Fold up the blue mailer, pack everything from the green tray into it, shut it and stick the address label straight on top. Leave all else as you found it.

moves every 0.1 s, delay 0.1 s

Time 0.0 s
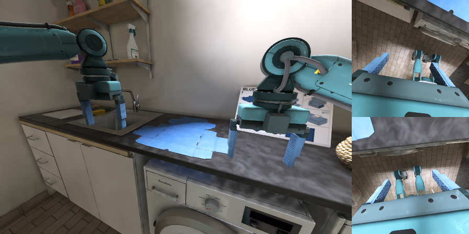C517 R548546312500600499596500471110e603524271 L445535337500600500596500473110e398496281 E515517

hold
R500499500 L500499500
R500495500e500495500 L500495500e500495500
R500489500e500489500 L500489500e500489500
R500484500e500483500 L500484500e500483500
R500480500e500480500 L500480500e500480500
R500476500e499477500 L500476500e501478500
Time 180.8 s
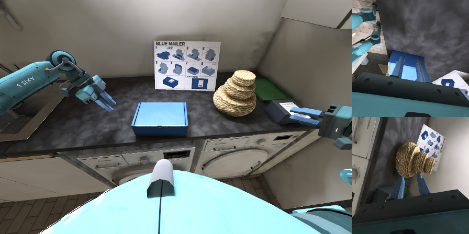C547 R614583329454539579453413516032e628532217 L428592350538593501497500600031e380549279 E495547

R538508499487508512500
R537507501487508512500
R537507502487509511500
R538506503487509511500
R538505503487508511500
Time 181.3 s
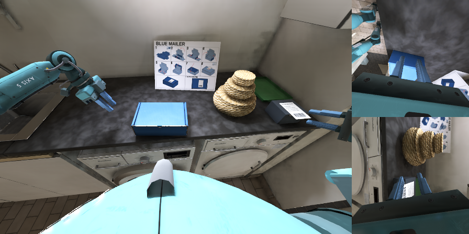C547 R634587328456547576478412542035e630529224 L428592350537593501497500600031e380549279 E495547

R535505503487507511500
R522503502492505507500
R509501500
hold
R499500500
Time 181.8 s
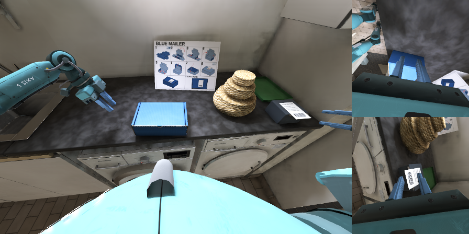C547 R647589329456553573496418557035e631530232 L428592350537593501497500600031e380549279 E495547

R500502502501500500497
R502509506507500501500
R504516511514500502500
R506520513518500502500
R506521513518501502496
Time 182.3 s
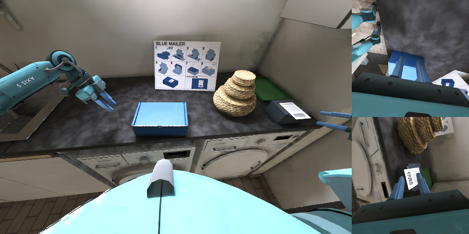C547 R648592331455545577497413549032e632534235 L428592350538593501497500600031e380549280 E495547

R506521512518501502500
R506520512517501502500
R505513514511501501500
R501505515
R499501514
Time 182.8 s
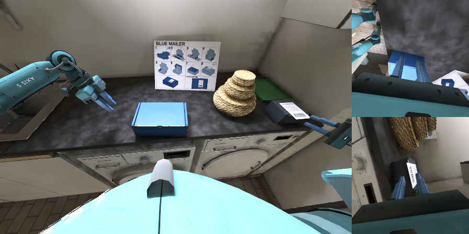C547 R651602338454520587499402521028e631544251 L428592350537593501497500600031e379549279 E495547

R498501513
R499501509
hold
hold
R500500499500500500472
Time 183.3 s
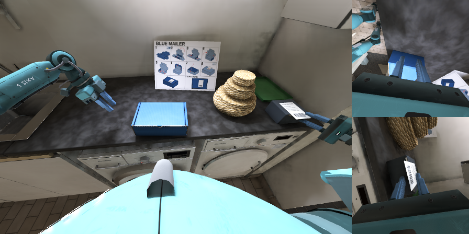C547 R650602343455519587499402521028e630546255 L428593350537593501497500600031e380549279 E495547

hold
hold
R500500500
hold
hold
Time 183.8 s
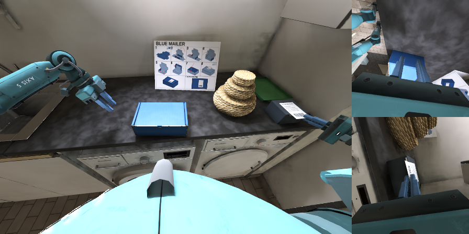C547 R650602343455519587499402521002e630546255 L428592350537593501497500600031e380549279 E495547

R500503500
R500496501
R500487502
R499479502
R499478501500500500500
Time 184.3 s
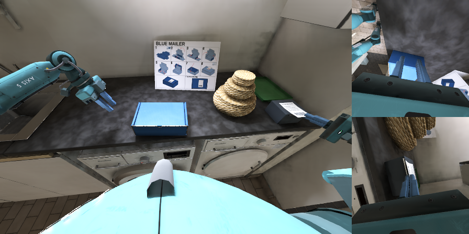C547 R650599344455519587498402521000e631545253 L428592350537593501497500600031e380549279 E495547

R500479498
R501481498
R500487498
hold
hold
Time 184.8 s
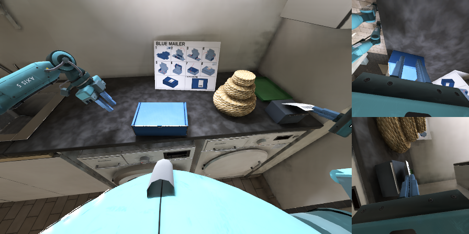C547 R650590343455519587498402521000e632541247 L428592350538593501497500600031e380549279 E495547

hold
R479493492501496501500
R458486484501493501500e502491465
R447481481500491501500e500491460 Le499497499
R446483481500491501500
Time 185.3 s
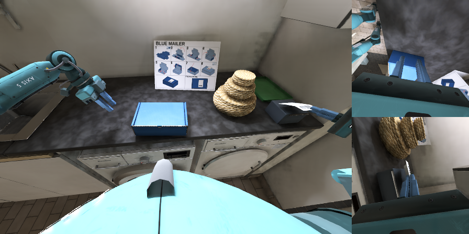C547 R642587340451518585498402520000e632538240 L428592350537593501497500600031e380548279 E495547

R445485483499490500500
R444488485499490499500
R444488487498491498500
R444489488498491498500
R445490488498491498500
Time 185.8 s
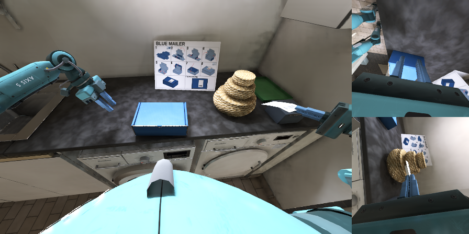C547 R613580333438520576495403522000e630534226 L428592350537593501497500600031e379548279 E495547

R444490489498491498500e498495493
R445491490498492498500e499497496
R445492493499493498500
R445495498499495498500
R446499503
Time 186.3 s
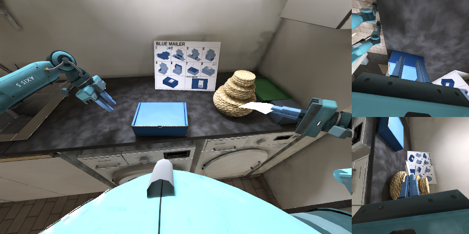C547 R584575328429525566488404523000e630531223 L428593350537593501497500600031e380548279 E495547

R446502508499500498500
R447503512500502498500
R448504514500503498500
R450504514500503498500
R459503511
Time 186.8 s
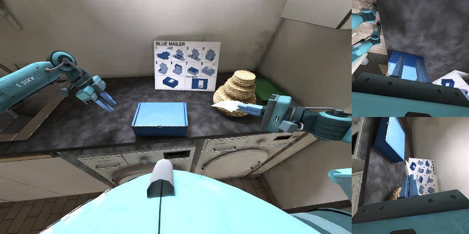C547 R556576334430528566485404524000e632535237 L428593350537593501497500600031e379548279 E495547

R469502508501502499500
R475502507
R474502507500501499500e495521525 Le501500500
R465504508500503499500e491531533
R455507508501505499500e483545542
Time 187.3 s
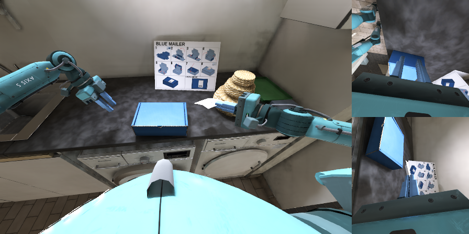C547 R538576339432528568483404524000e631543254 L428592350537593501497500600031e379547280 E495547

R449506508503507501500
R449508504503510502500
R450509500504512503500
R451510498504513504500
R451511497504514504500
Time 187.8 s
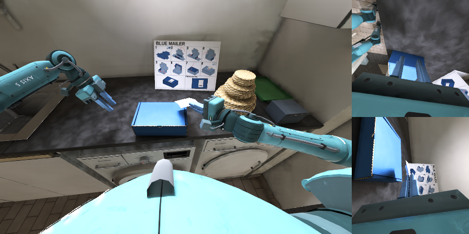C547 R512581342442525578488403522000e615571276 L428592350537593501497500600031e379547279 E495547

R451511496505514504500
R450512496505514504500e426549506
R453512496504514504500e429537501
R469507496503509503500
R487503497
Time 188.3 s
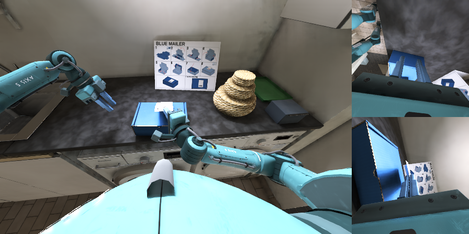C547 R485587340462514591499401515000e579599283 L428592350537593501497500600031e379547279 E495547

hold
hold
R502509503500499500500 L521500505500501502495
R503517506 L542500511500501505490
R503517504500499500500 L554500514500501506500
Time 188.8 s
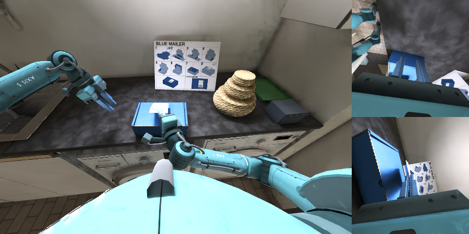C547 R483589339464513593500401514000e576601282 L431593350537593501498500600026e381547281 E495547

R501512501 L552500513500501506496
R499509498 L551500512500502506500
R500509498 L551500513500502506496
R501509499 L552502513500501506500
R501508499 L552505511500501505500
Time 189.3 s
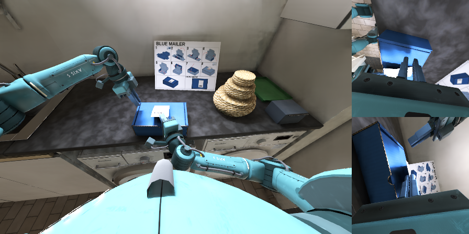C547 R483596340463513592500401514000e577602280 L458593357526597500501500600013e399546297 E495547

L550513507500501503500
R499502499 L545520504
L527520501501500501500
L510514500
L500511500
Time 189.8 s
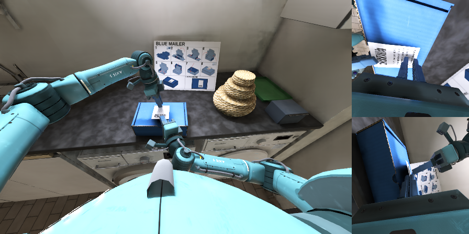C547 R483598339463513592500401514000e577603279 L481600360520598500502500600013e418548306 E495547

R500499500500500500514 L499510500
R501498500500500500508 L499506501
R501498500500500500506
R501497501
R500497499 L500504500
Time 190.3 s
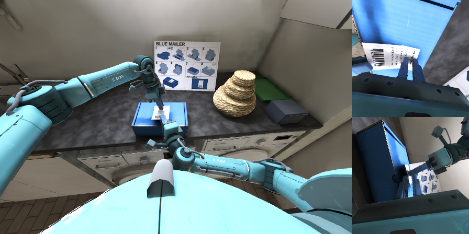C547 R483598339463513592500401514012e577602279 L481603360521598500502499600012e418549306 E495547

R500497493500497500500
R500498485500494501500
R500499482500493501500
R503499483500494501507 L500502499499500500505
R518496489500496501500e527489497 L500492494
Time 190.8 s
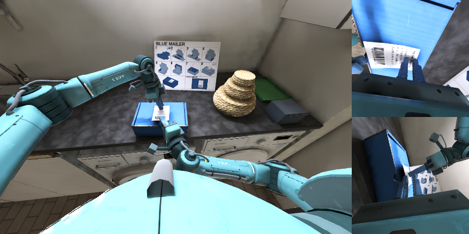C547 R483596334457512590500401514012e581602278 L481603360520598501502499600012e418549306 E495547

R536493496500498500512e541481495 L500482488500500499508
R546491502e548476491 L500482478
R546492504e547473488 L499492470500500500503
R545495509501500500500e544469487 L499506471
R544496513501500500503 L500515478
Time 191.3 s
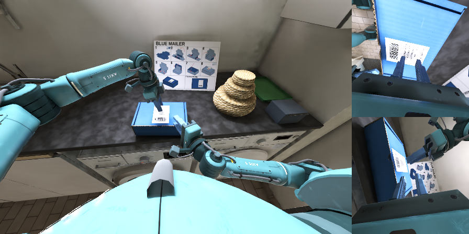C547 R501593332454512588500401514024e601592273 L481597352521598501502499600028e412547304 E495547

R544497516501500500500 L500515488
R543497516501500500500 L500510496
R543497517 L500508500
R543497517501500500500 L500507500
R543498517502500500500 L500504500503500500500
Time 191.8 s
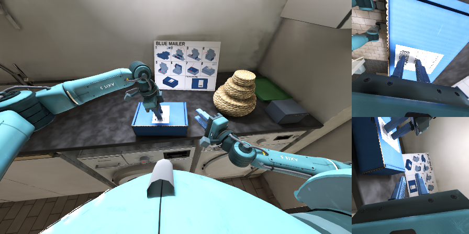C547 R524591340454511588500401512027e619574264 L481603346521598500502499600028e408550302 E495547

R540499516501500500503 L500504500505499500500
R525499511 L500504500506499500500
R510499504 L500501500505500500500
R501501501 L498485500500500500500
L493469500494501499500
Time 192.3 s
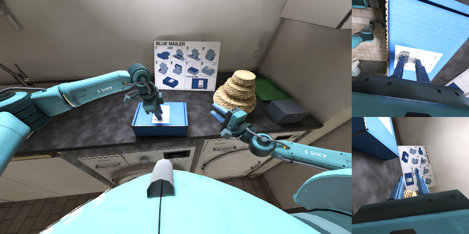C547 R541590346454509588500401511030e626562258 L481602346521597508501491600028e406550301 E495547

L479468502493501498500
L465482503495501497500
L455493504498500496500
L453498504499500495500
L453501503500500495500
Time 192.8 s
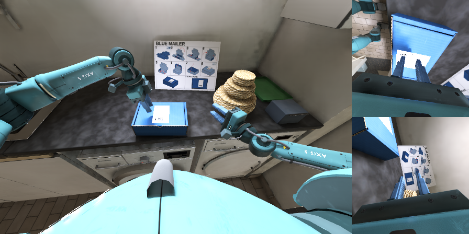C547 R541590346454509588500401511030e626562258 L468591347525597500502499600028e399546297 E495547

L453501504500500495503
L453501504500500495500
L453501504500500495500
L453502504500500496500
L456501504500500496500
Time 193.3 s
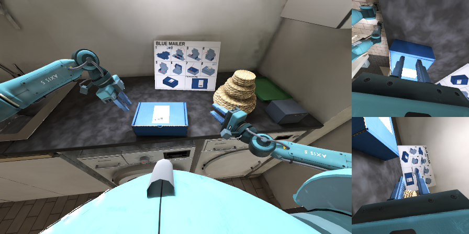C547 R541590346454509588500401511030e626562258 L443592349534594500502499600031e385548286 E495547

L472501502
hold
hold
hold
hold
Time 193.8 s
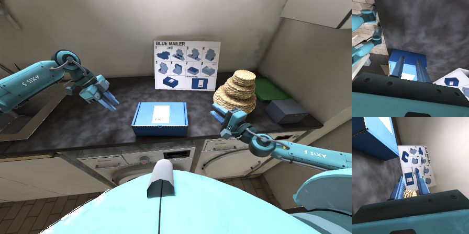C547 R541590346454509588500401511030e626562258 L431592350538593500502500600031e381548281 E495547

hold
hold
hold
hold
hold
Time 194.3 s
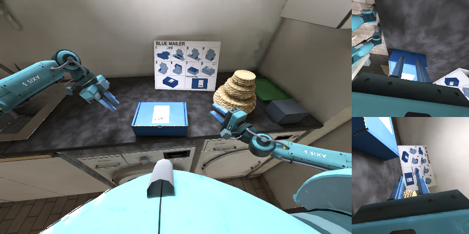C547 R541590346454509588500401511030e626562258 L431592350537593500502500600031e381548281 E495547

hold
hold
hold
hold
hold
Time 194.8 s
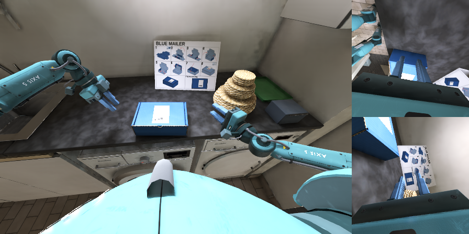C547 R541590346454509588500401511030e626562258 L431592350537593500502500600031e381548281 E495547

done
